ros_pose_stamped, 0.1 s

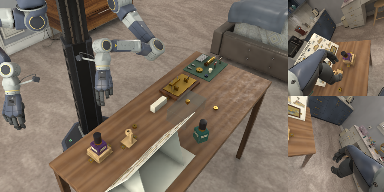R 381 -401 193, 0 0 -100, 95 -32 0, 20, tips 15 29 124, 24 64 125, 6 64 125, -10 41 66, -22 39 60. L 442 -52 243, 0 0 -100, -91 40 0, 42, tips 15 -18 124, 23 -75 125, 6 -75 125, -10 -40 66, -22 -39 60. Base. Camera 1376 -318 1091, -67 35 -66, 46 89 0
right_pose: {position: {x: 0.3812, y: -0.4010, z: 0.1925}, orientation: {x: -0.814, y: -0.581, z: 0.001, w: 0.001}}
right_gripper: {position: 0.0201}
right_thumb: {thumb_x: 0.0149, thumb_y: 0.0291, thumb_z: 0.1244}
right_index: {index_x: 0.0236, index_y: 0.0641, index_z: 0.1249}
right_middle: {middle_x: 0.0061, middle_y: 0.0643, middle_z: 0.1252}
right_ring: {ring_x: -0.0099, ring_y: 0.0405, ring_z: 0.0661}
right_little: {little_x: -0.0216, little_y: 0.0389, little_z: 0.0595}
left_pose: {position: {x: 0.4417, y: -0.0521, z: 0.2430}, orientation: {x: 0.546, y: -0.838, z: 0.000, w: 0.002}}
left_gripper: {position: 0.0418}
left_thumb: {thumb_x: 0.0152, thumb_y: -0.0184, thumb_z: 0.1240}
left_index: {index_x: 0.0234, index_y: -0.0752, index_z: 0.1253}
left_middle: {middle_x: 0.0063, middle_y: -0.0752, middle_z: 0.1247}
left_ring: {ring_x: -0.0098, ring_y: -0.0402, ring_z: 0.0660}
left_little: {little_x: -0.0217, little_y: -0.0391, little_z: 0.0598}
base: {forward: 0.0000, left: 0.0000, turn_left: 0.000}

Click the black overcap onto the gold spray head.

finished: true
